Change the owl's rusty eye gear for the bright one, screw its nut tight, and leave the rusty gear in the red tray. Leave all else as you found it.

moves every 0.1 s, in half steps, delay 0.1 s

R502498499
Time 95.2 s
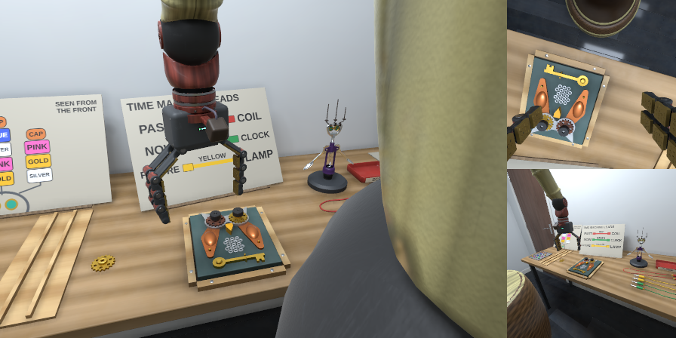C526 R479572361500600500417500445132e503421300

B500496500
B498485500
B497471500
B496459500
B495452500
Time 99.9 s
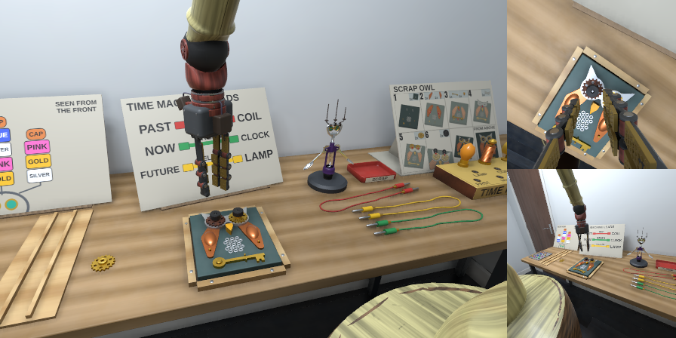C526 R479580394500600500562500578034e517434331

R504568499
R501570502500500500500
R503554501
R503532498
R503510498
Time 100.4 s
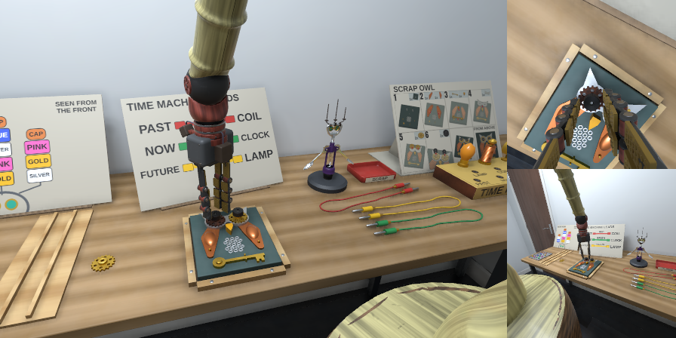C526 R480596394500600499562500578034e513444338

hold
hold
hold
R502498499500500500482
hold
R502496499500498500500
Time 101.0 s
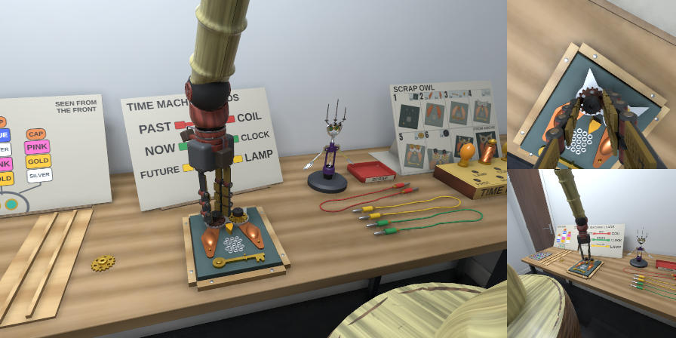C526 R480598394500600500562500578034e512445339

R502496499500494500500
R502496499500482500500
R502498499500464500500
R502498499500432500500
R502498499500406500500
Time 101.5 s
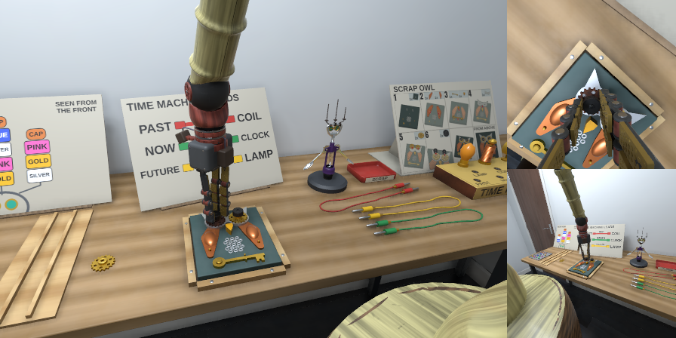C526 R480598394500600500544500590024e512445339

R502498499500394500500
R502498499500390500490
R502498499500390500500
R502498499500390500500
R502498499500390500500
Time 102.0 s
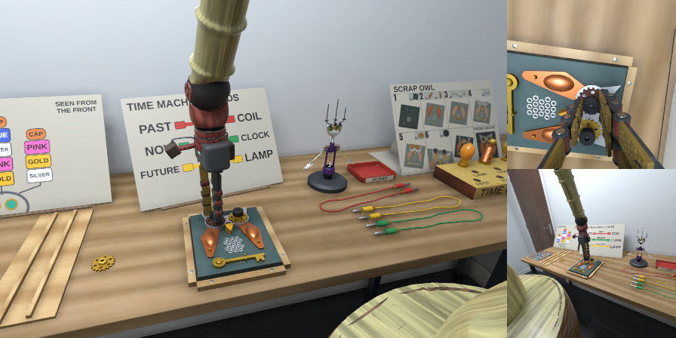C526 R480598394500600500448500585023e512445339

R502498499499390498500
R502498499499390498500
R502498499499392498500
R502498499499392498500
R502498499499390498500
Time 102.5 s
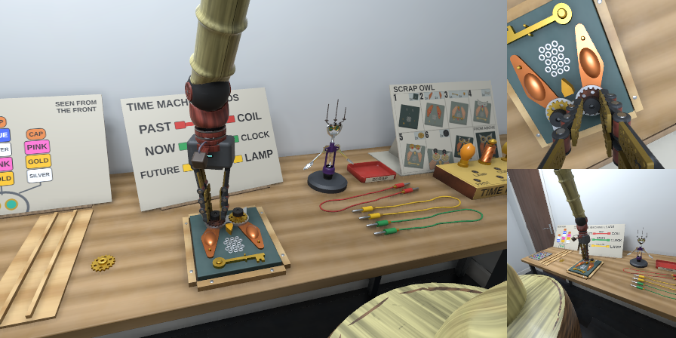C526 R480598394500600500400500499023e512445339

R502498499499390498500
R502498499499390498500
R502498499499390498500
R502498499500390500500
R502498499500392500500
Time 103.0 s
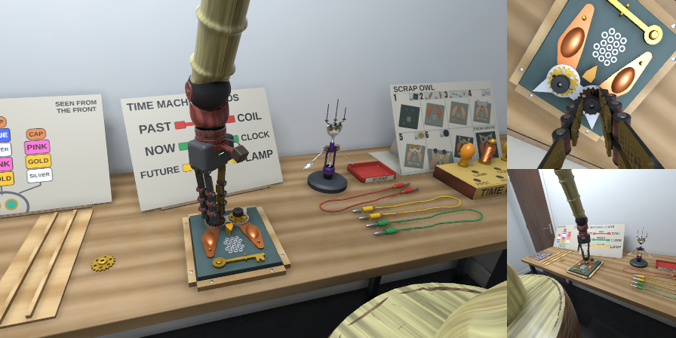C526 R480598394500600500459500409023e513445339

R502498499500392500500
R502498499500390500500
R502498499500390500500
R502498499500390500500
R503498498500390500500
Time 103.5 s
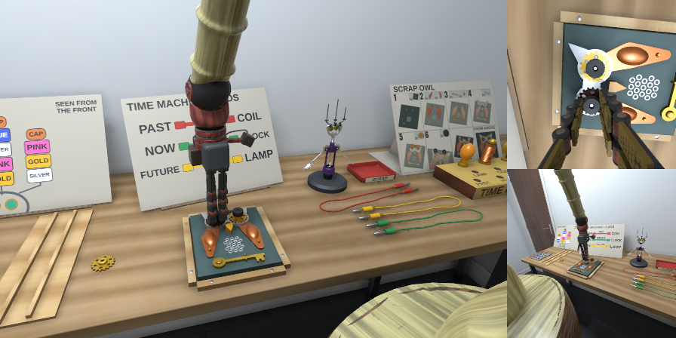C526 R480598394500600500548500413023e513445339

R503498498500392500500
R503498498500392500500
R503498498500390500500
R503498498500398500500
R503498498500436500500
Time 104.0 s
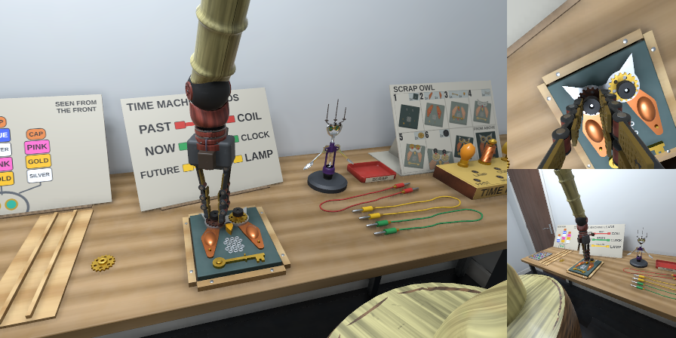C526 R480598394500600500600500496023e513445339

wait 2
R502498499500500500500
R502498499500500500510
R503498498500500500508
hold
R503498498500504500500
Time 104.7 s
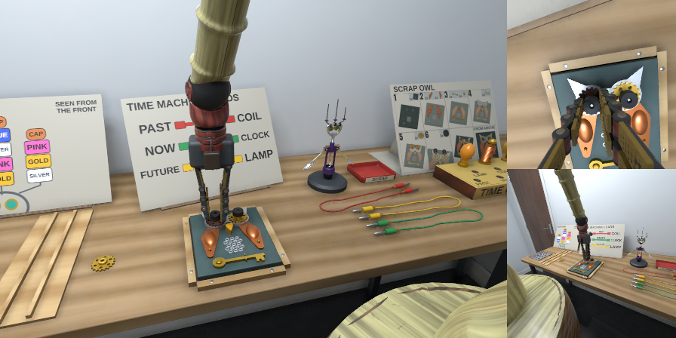C526 R480598394500600500599500515023e513445339

R502498499500508500500
R501496502500518500500
R501496502500536500500
R500496500502568499500
R502496499502596499500
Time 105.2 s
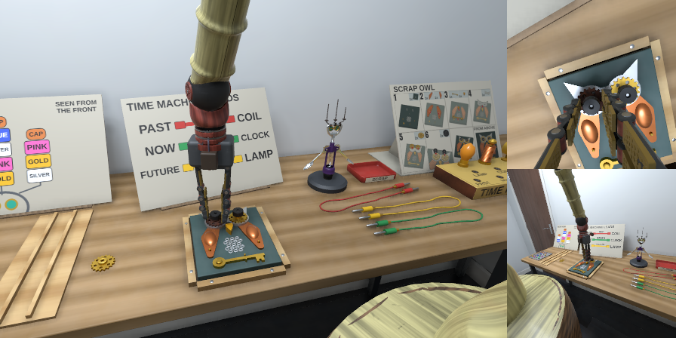C526 R480598395500600500600500493031e513445339

R502496499500608500500
R502496499501610502500
R502496499501610502500
R503496498500610500500
R503496501500612500500
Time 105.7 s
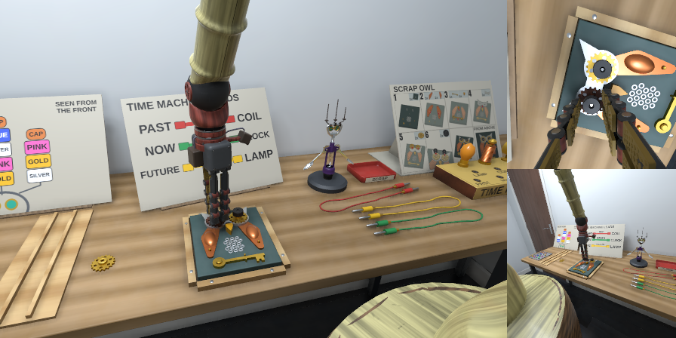C526 R480598394500600500546500411031e513445339

R503498501500612500500
R502498499500610500500
R502496499500610500500
R502496499500610500500
R502496499500610500500
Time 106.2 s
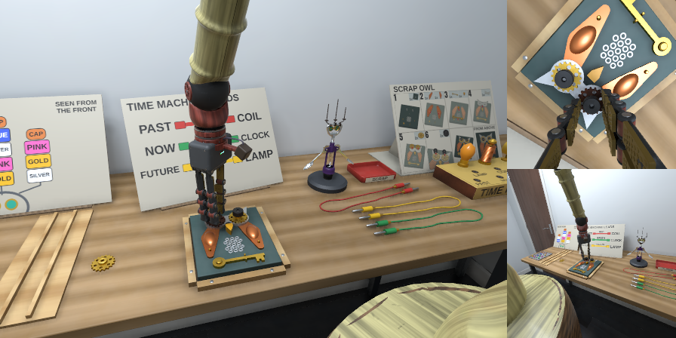C526 R480598395500600500446500416031e513445339

R502496499500610500500
R502496499500612500500
R503498498501612502500
R503498498503610501500
R502496499500610500500
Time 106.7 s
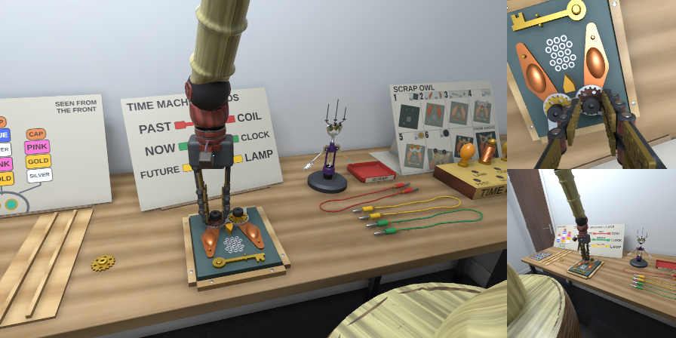C526 R480598394500600500400500504031e513445339

R500496500500610500500
R502496499500610500500
R503498498500610500500
R502496499501612502500
R502496499501612502500
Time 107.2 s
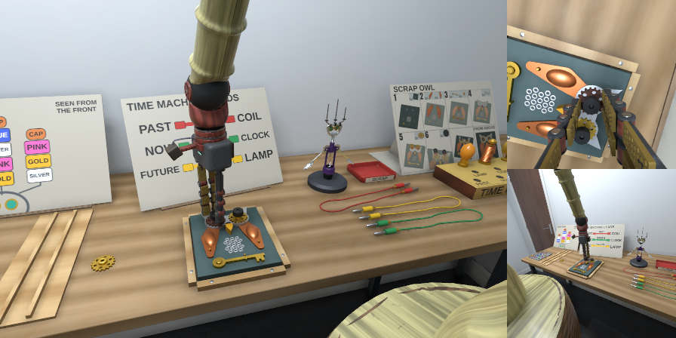C526 R480598394500600500454500589031e513445339

R502496499500610500500
R502498499500602500500
R502498499500564500500
R502496499500522500500
hold
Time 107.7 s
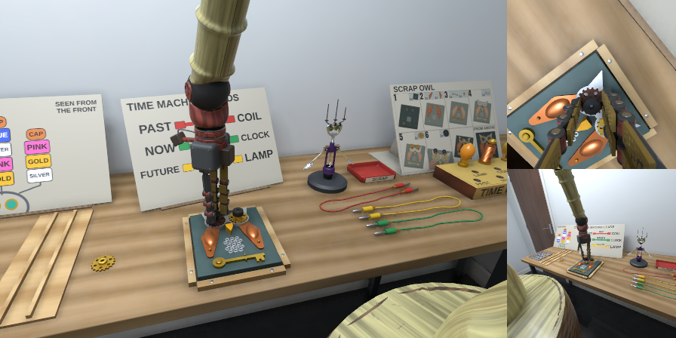C526 R480598394500600500532500595031e513445339

hold
R502498499500500500485
hold
R502496499500498500500
R503496498500492500500
R503496498500480500500
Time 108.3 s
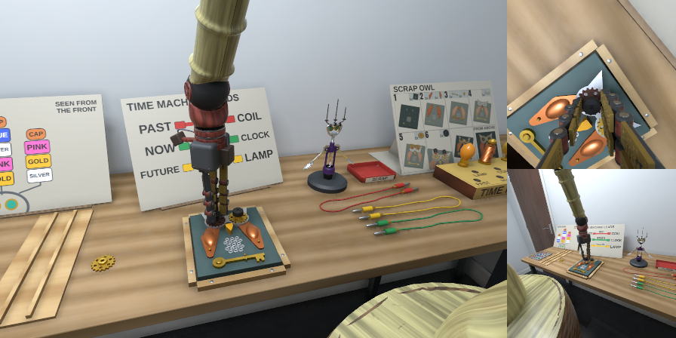C526 R480598394500600499531500595025e513446339

R504498499500464500500
R504496499500432500500
R503496501500404500500
R503498501500392500490
R503498501500390500500
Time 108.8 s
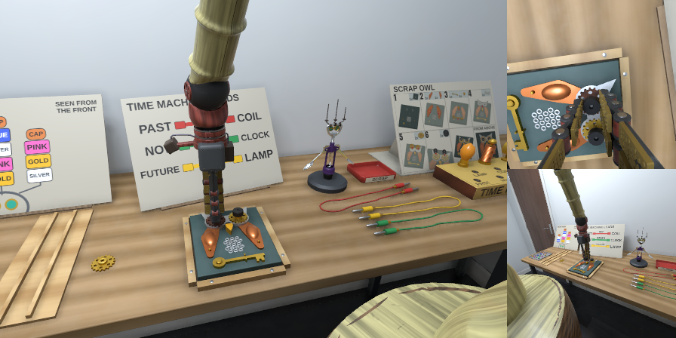C526 R480598394500600500472500596024e513445338

R503498501500388500500
R503498501500388500500
R503498501500390500500
R503498501500390500500
R503498501500390500500
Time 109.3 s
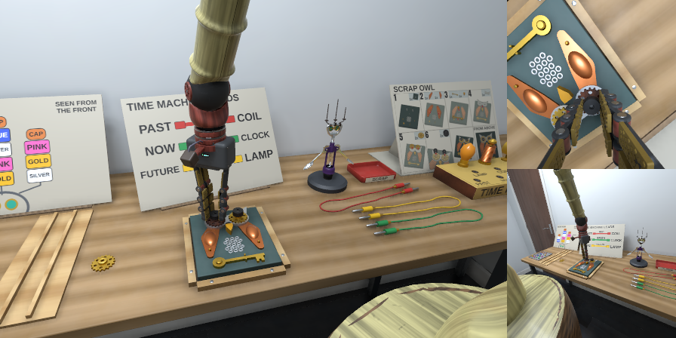C526 R480598394500600500401500514023e513445338

R503498501499388498500
R501498502499388498500
R501498502500390500500
R500498500500390500500
R500498500500388500500
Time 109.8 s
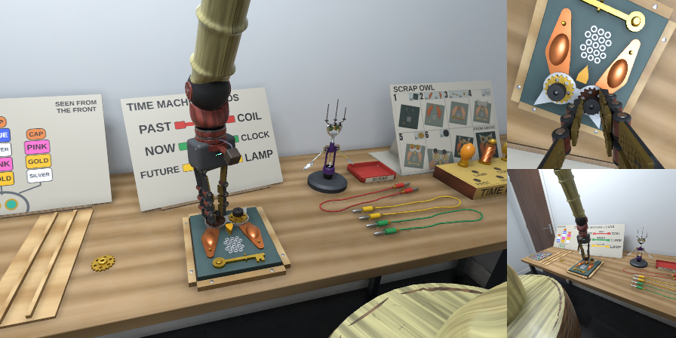C526 R480598394500600500438500421023e513445338

R500498500500388500500
R500498500500390500500
R500498500500390500500
R502498499500390500500
R502498499499388498500
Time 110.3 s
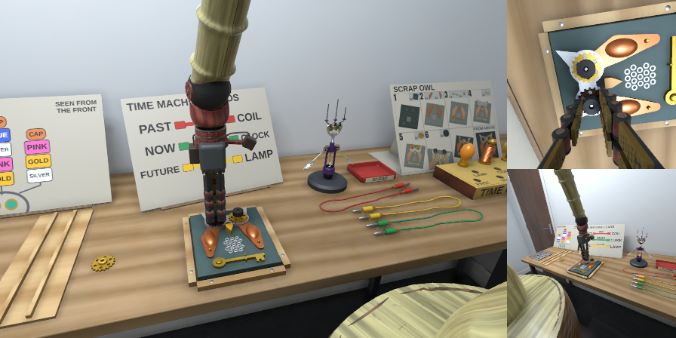C526 R480598394500600500527500404023e513445338

R502498499499388498500
R502498499500390500500
R502498499500390500500
R502498499499388498500
R502498499499396498500
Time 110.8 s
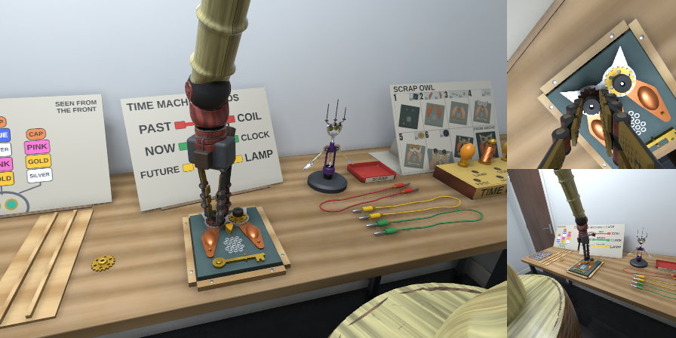C526 R480598395500600500597500476023e513445338

R502498499499436498500
R502498499500478500500
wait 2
R502498499500500500510
R502498499500502500508
hold
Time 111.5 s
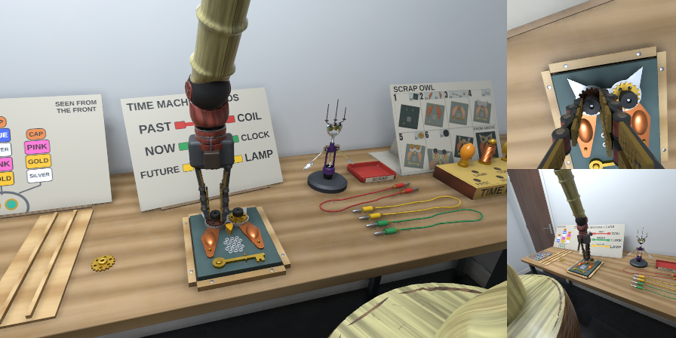C526 R480598395500600500599500515023e513445338

R502498499500506500500
R502496499500518500500
R503494498500536500500
R503496498500568500500
R502496499500596500500
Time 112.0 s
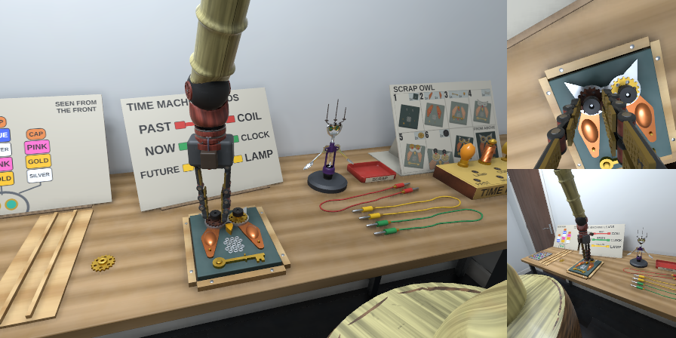C526 R480597394500600500600500493032e513445338

R502498499500608500500
R502496499500610500500
R502496499500612500500
R503496501502612499500
R502498499502610499500
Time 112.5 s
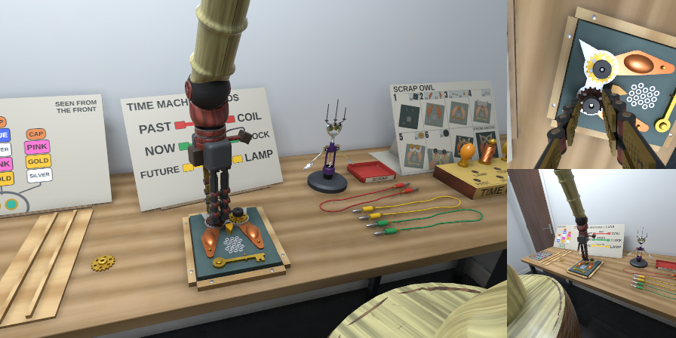C526 R480597394500600500546500411031e513445338

R502498499500610500500
R502496499501610502500
R503496501501610502500
R502496499500610500500
R502498499500612500500
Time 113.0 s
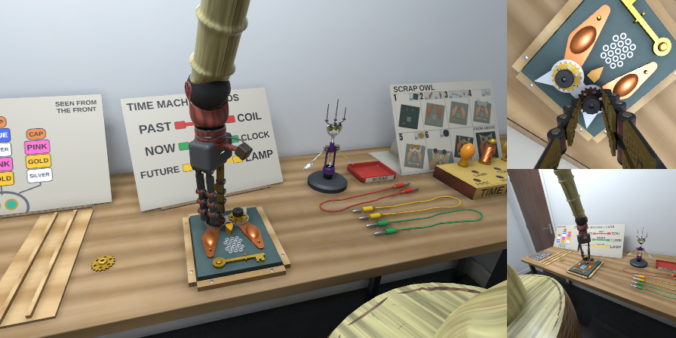C526 R480597394500600500447500415031e513445338

R502498499500612500500
R502496499500610500500
R502496499500610500500
R502496499501610502500
R503496498501610502500
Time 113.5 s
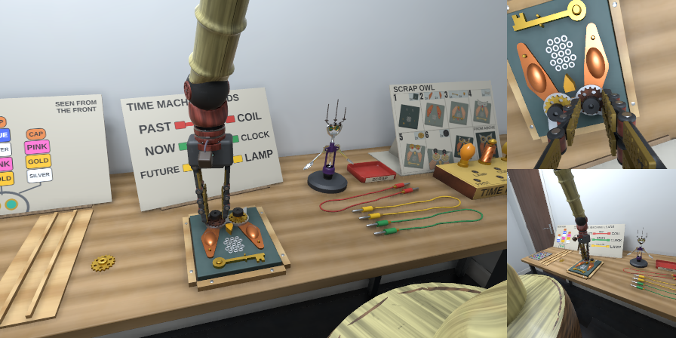C526 R480598394500600500401500514031e513446338

R503496498500612500500
R502498499500612500500
R502498499500610500500
R502498499500610500500
R502496499501610502500
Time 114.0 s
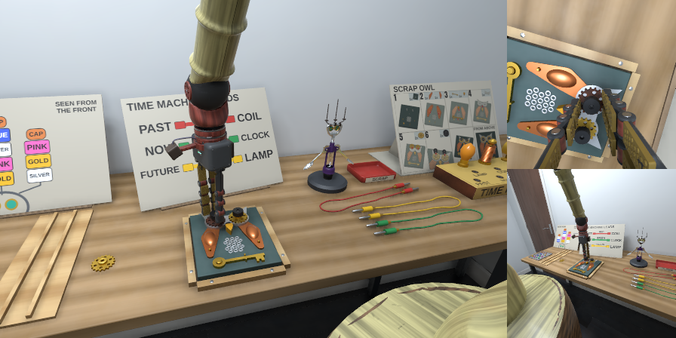C526 R480598394500600500454501589031e513446338

R502496499501610502500
R503496498500604500500
R502498499500564500500
R502498499500522500500
hold
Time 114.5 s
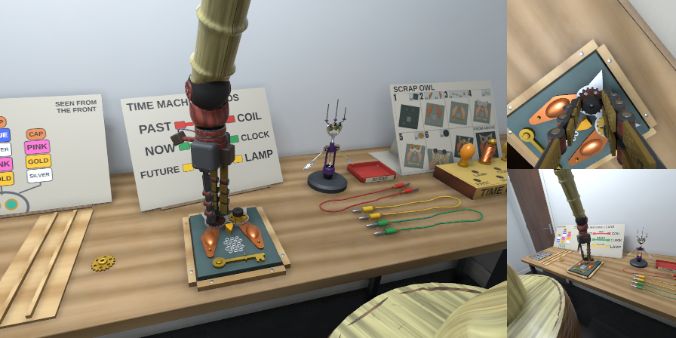C526 R480598394500600500533500595032e513446338

hold
R502496499500498500485
hold
R502496499500498500500
R502498499500494500500
R503498501500482500500
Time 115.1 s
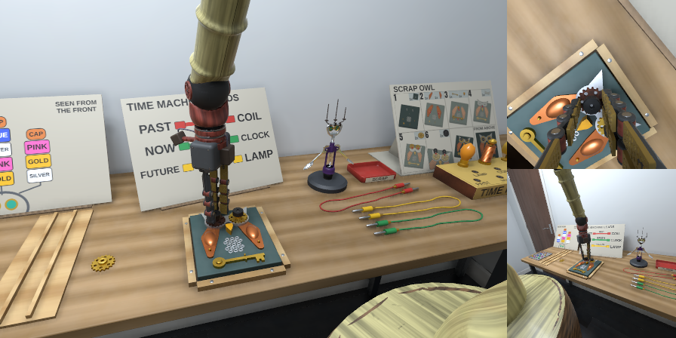C526 R480597394500600499531500595031e513446338

R503496501500464500500
R503496501500432500500
R502496499501404502500
R502496499501392502500
R503496501500390500490
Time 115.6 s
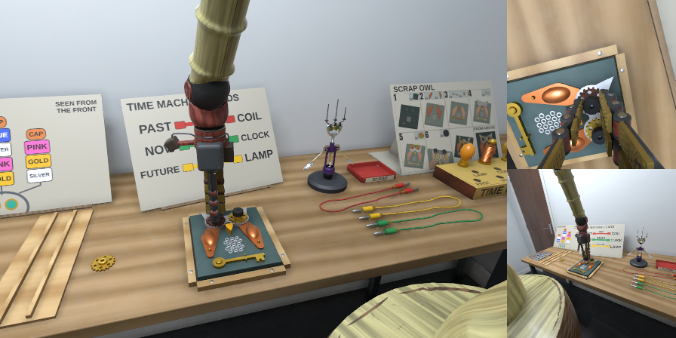C526 R480598394500600500472500596024e513446338

R502496499500388500500
R502496499500388500500
R502496499500390500500
R502496499500390500500
R502496499500390500500
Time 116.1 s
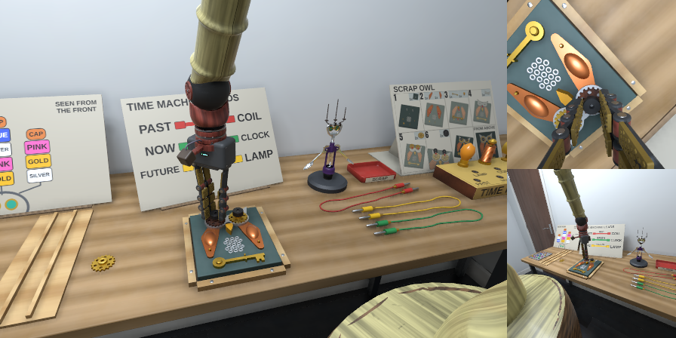C526 R480598394500600500406500534023e513446338

R502496499500390500500
R502496499500388500500
R502496499500388500500
R502496499500390500500
R502496499500390500500
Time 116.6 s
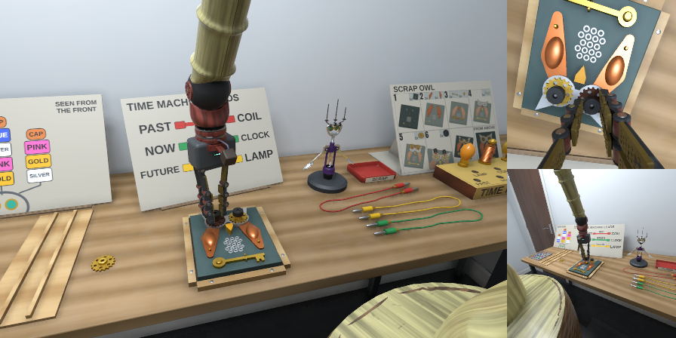C526 R480597394500600500424500436023e513446338

R502498499500388500500
R502498499500388500500
R502498499499390498500
R502498499500390500500
R502498499500390500500
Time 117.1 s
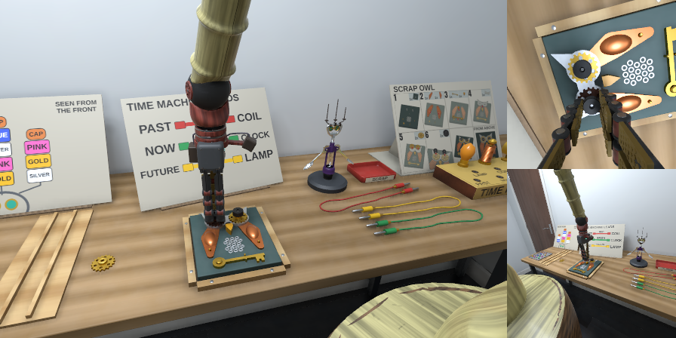C526 R480597395500600500528500404023e513446338

R502498499500388500500
R502498499500388500500
R502498499500390500500
R502498499500390500500
R502498499500396500500
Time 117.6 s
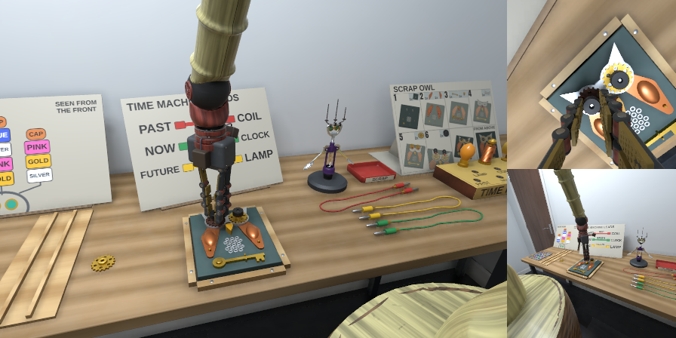C526 R480597394500600500594500466023e513446338

R502498499500436500500
R502498499500478500500
hold
hold
R502498499500500500510
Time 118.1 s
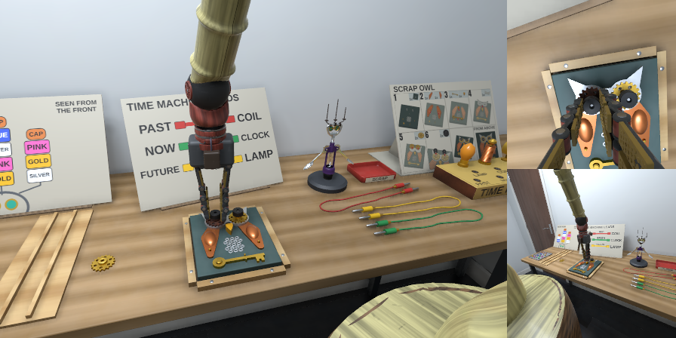C526 R480597394500600500599500515023e513446338

R502498499500500500508
R502498499500502500500
R502498499500506500500
R502496499500520500500
R502496499500538500500
R503494498500568500500
R503496498500594500500
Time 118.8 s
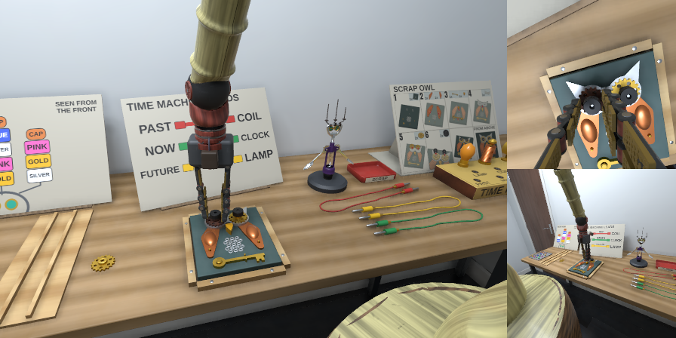C526 R479597394500600500600500499031e513446338

R503496501500608500500
R503498501500610500500
R502496499500610500500
R502496499500612500500
R502496499500612500500
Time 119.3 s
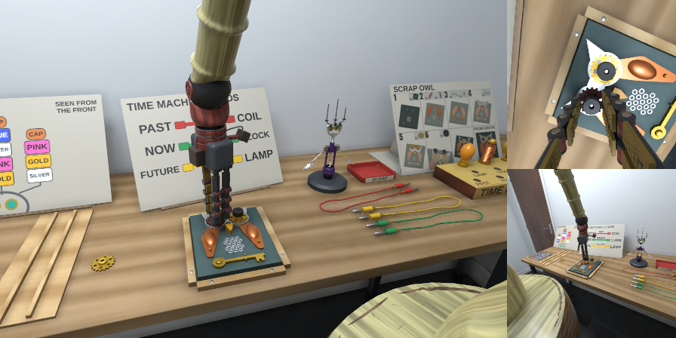C526 R480597394500600500546500411031e513445338

R502498499500610500500
R502498499500610500500
R502496499500610500500
R502496499500610500500
R502496499500610500500
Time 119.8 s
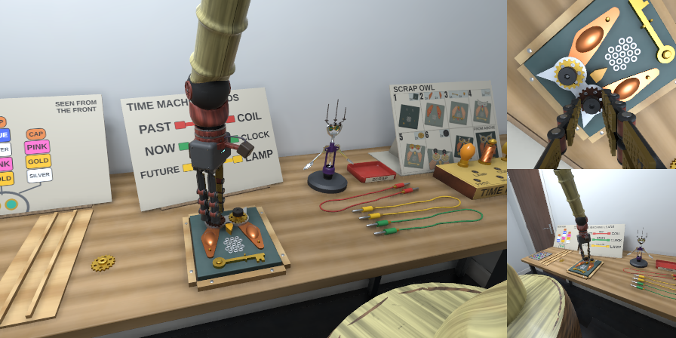C526 R480597394500600500456500410031e513446338

R502498499500612500500
R502498499500612500500
R503496498500610500500
R504496499500610500500
R503496501501610502500
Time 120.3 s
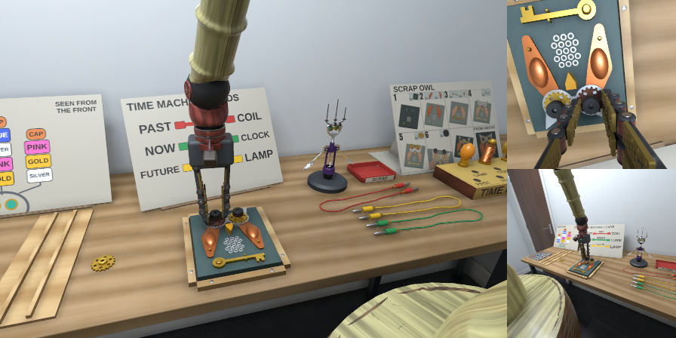C526 R480597394500600500400500494031e513446338

R502498499501610502500
R502496499500612500500
R502496499500612500500
R502496499500610500500
R502498499500610500500
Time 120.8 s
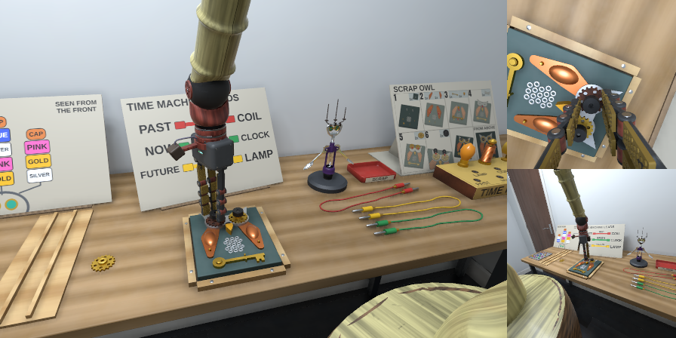C526 R480597395500600500445500583031e513446338

R502496499502610499500
R502496499502602499500
R502496499501564502500
R502498499501524502500
R502498499500504500500
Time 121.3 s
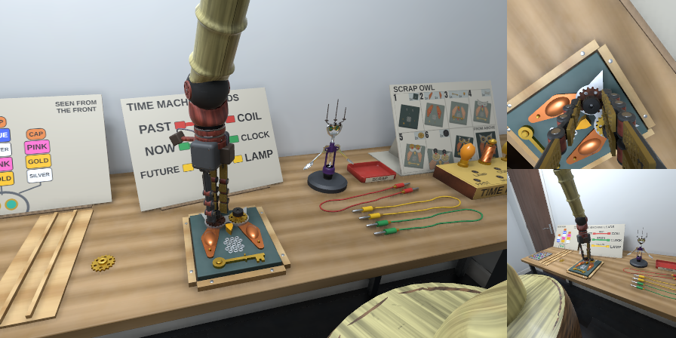C526 R480597395500600500532500595031e513446338

hold
hold
R502496499500498500485
hold
R502496499500498500500
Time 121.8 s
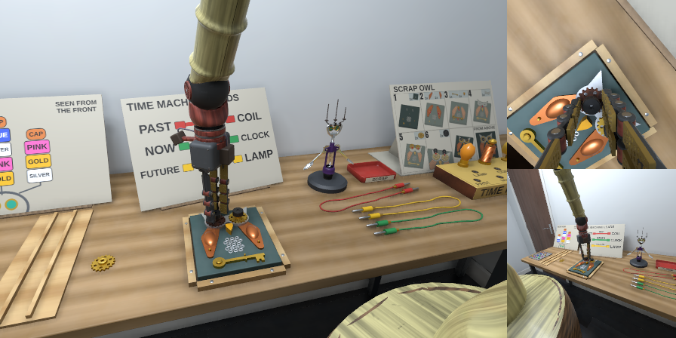C526 R480597394500600500532500595031e513446338

R502496499500494500500
R502498499500482500500
R503498501500464500500
R503498501500432500500
R503498501500404500500
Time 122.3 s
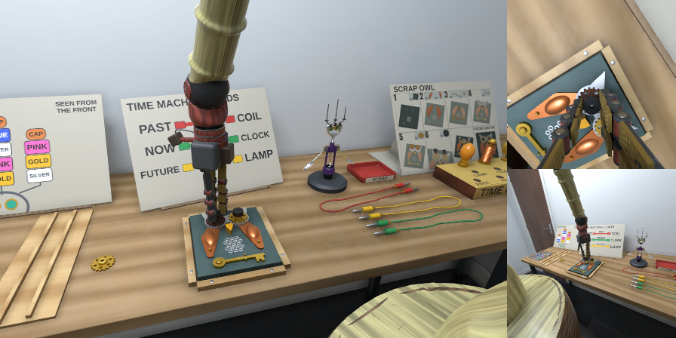C526 R480597394501600500518500598024e513446338

R503498501500390500490
R503498501498388501500
R503498501498390501500
R503498501500390500500
R503498501500388500500
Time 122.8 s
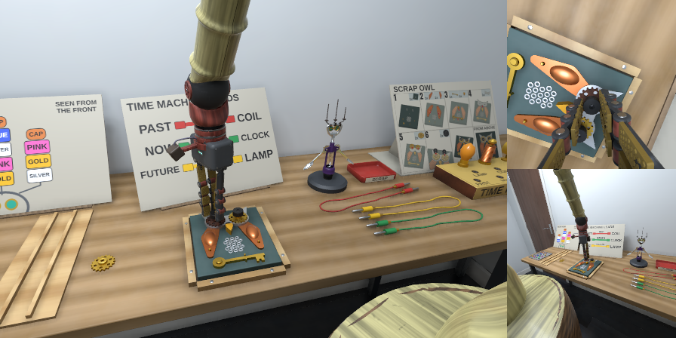C526 R480597394500600500428500570023e513446338

R503498501500388500500
R501498502500388500500
R501498502500388500500
R500498500500390500500
R500498500500390500500
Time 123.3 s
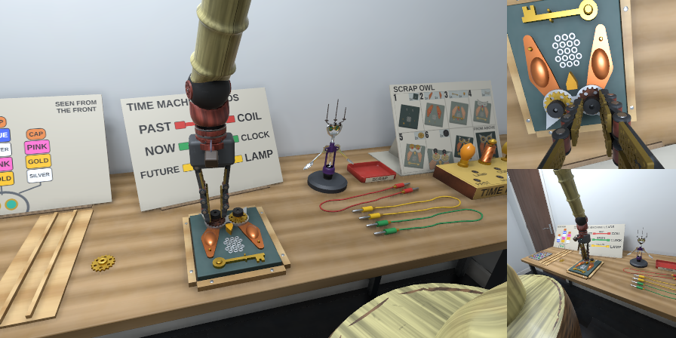C526 R480597394500600500404500472023e513446338

R500498500500388500500
R500498500500388500500
R502498499500388500500
R502498499500388500500
R502498499500390500500
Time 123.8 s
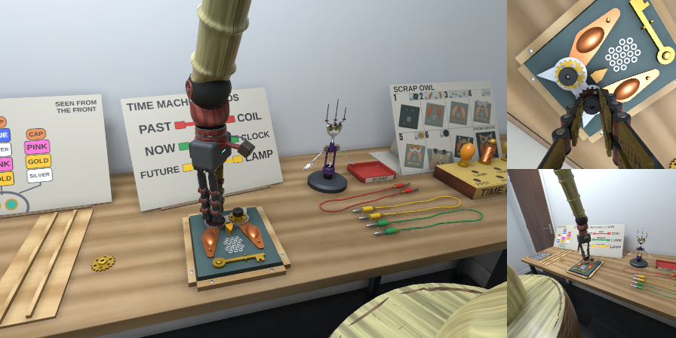C526 R480597394500600500476500403023e513446338

R502498499500390500500
R502498499500390500500
R501498497500388500500
R502498499500388500500
R502498499500390500500
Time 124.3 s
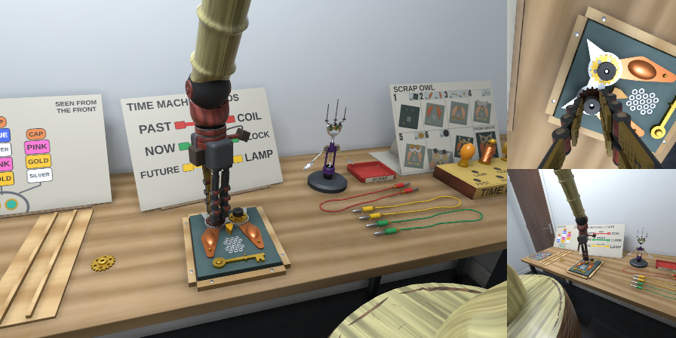C526 R480597395500600500572500431023e513446338

R502498499500390500500
R503498498500396500500
R503498498500436500500
R503498498500478500500
hold
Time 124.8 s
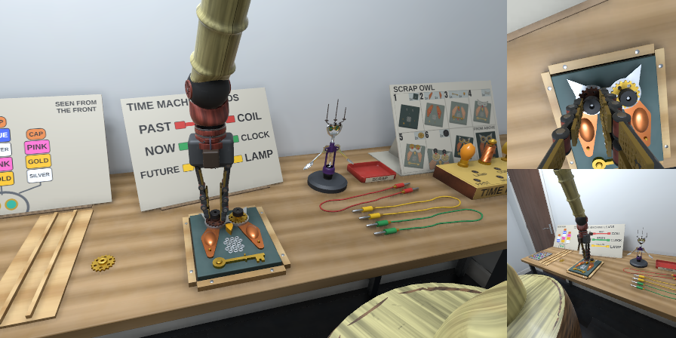C526 R480597395500600500599500513023e513446338

hold
R503498498500500500510
R503498498500500500508
R503498498500502500500
R503498498500506500500
R503498498500520500500
R501496502502538499500
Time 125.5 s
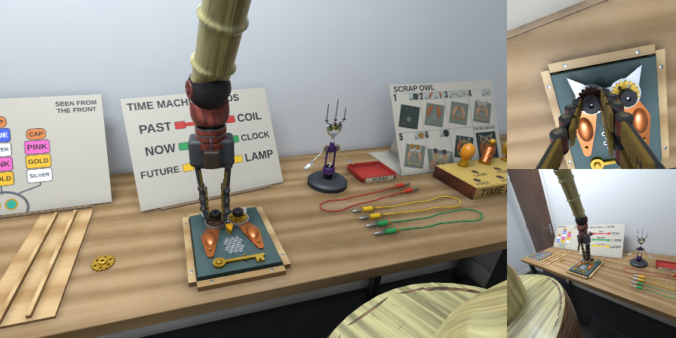C526 R480597394500600500599500511031e514446337

R501494502502568499500
R500496500500596500500
R502496499500608500500
R502496499500610500500
R502496499501610502500
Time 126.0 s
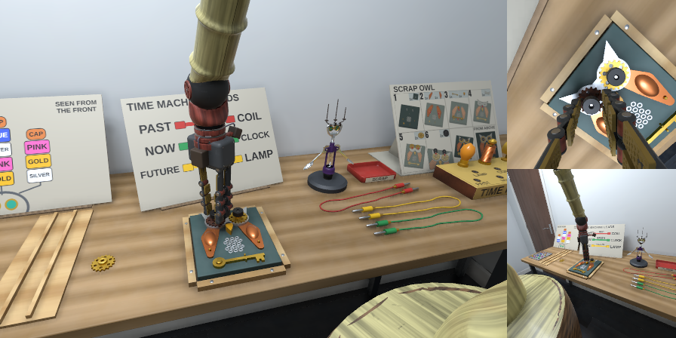C526 R480597394501600500578499438031e513446337

R502498499501610502500
R502498499500610500500
R502496499500612500500
R503496501500612500500
R503496501500610500500
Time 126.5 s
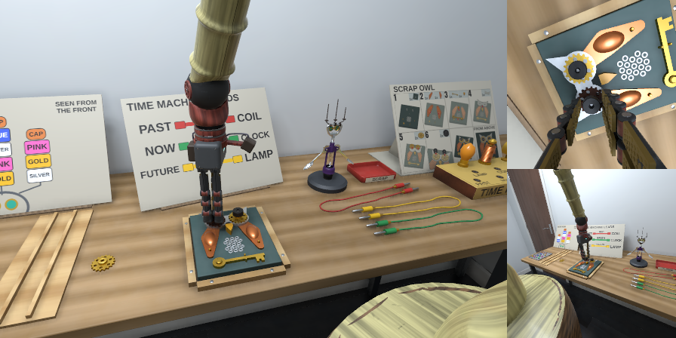C526 R480597394500600500475500403031e513446337

R502496499500610500500
R502496499500610500500
R502498499500610500500
R502498499500612500500
R502496499501612502500
